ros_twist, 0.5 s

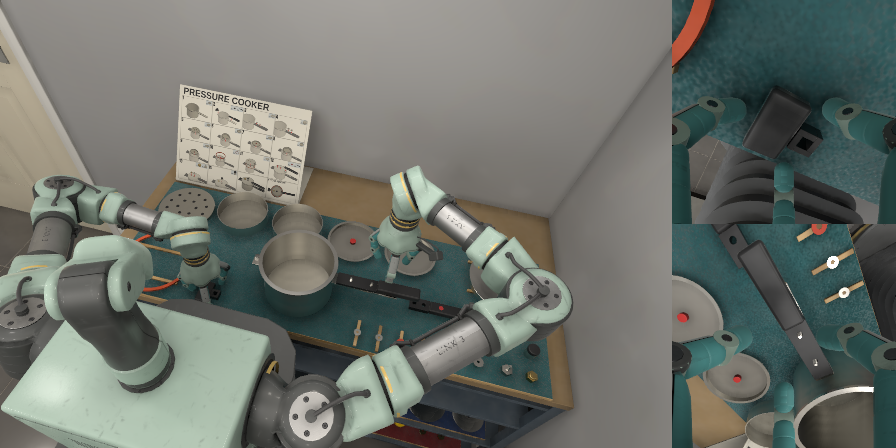R 449 -294 204, -1 -1 -100, -52 85 -1, 57, tips 0 -37 146, 32 19 147, -32 18 146. L 355 145 30, 0 0 -100, 86 -50 0, 68, tips 0 42 146, 36 -21 146, -36 -21 146. Base. Camera -120 -245 976, 64 10 -76, 24 -97 7

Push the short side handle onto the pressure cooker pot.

right_twist: {linear: {x: -0.003, y: -0.002, z: 0.025}, angular: {x: 0.02, y: -0.01, z: 0.00}}
right_gripper: {position: 0.057}
right_thumb: {thumb_x: 0.000, thumb_y: -0.003, thumb_z: 0.000}
right_index: {index_x: 0.000, index_y: 0.000, index_z: 0.000}
right_middle: {middle_x: 0.000, middle_y: 0.000, middle_z: 0.000}
left_twist: {linear: {x: 0.000, y: 0.000, z: -0.002}, angular: {x: 0.00, y: 0.00, z: 0.00}}
left_gripper: {position: 0.067}
left_thumb: {thumb_x: 0.000, thumb_y: 0.000, thumb_z: 0.000}
left_index: {index_x: 0.000, index_y: 0.000, index_z: 0.000}
left_middle: {middle_x: 0.000, middle_y: 0.000, middle_z: 0.000}
cmd_vel: {linear: {x: 0.000, y: 0.000}, angular: {z: 0.000}}
